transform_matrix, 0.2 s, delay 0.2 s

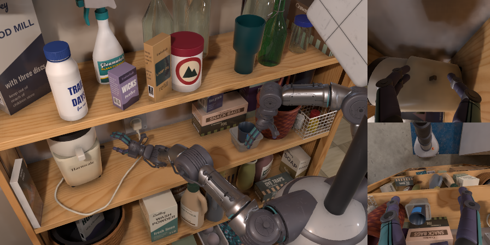R 275 18 184, 0 0 -100, 0 100 0, 83, tips 0 -50 96, 8 49 97, -8 49 97. L 536 428 95, 67 74 5, 4 3 -100, 55, tips 0 34 96, 8 -32 96, -8 -33 97. Camera -321 538 927, 69 -30 -67, -39 -92 0
right matrix: -1.000 0.000 -0.001 0.275 0.000 1.000 0.000 0.018 0.001 0.000 -1.000 0.184; gripper: 0.083; thumb: 0.000 -0.050 0.096; index: 0.008 0.049 0.097; middle: -0.008 0.049 0.097
left matrix: 0.739 0.038 0.673 0.536 -0.674 0.034 0.738 0.428 0.005 -0.999 0.051 0.095; gripper: 0.055; thumb: 0.000 0.034 0.096; index: 0.008 -0.032 0.096; middle: -0.008 -0.033 0.097

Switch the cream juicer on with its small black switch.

right matrix: -1.000 0.000 0.000 0.275 0.000 1.000 0.000 0.018 0.000 0.000 -1.000 0.184
left matrix: 0.745 0.035 0.666 0.536 -0.667 0.038 0.744 0.432 0.001 -0.999 0.052 0.095; gripper: 0.056; index: 0.008 -0.033 0.096
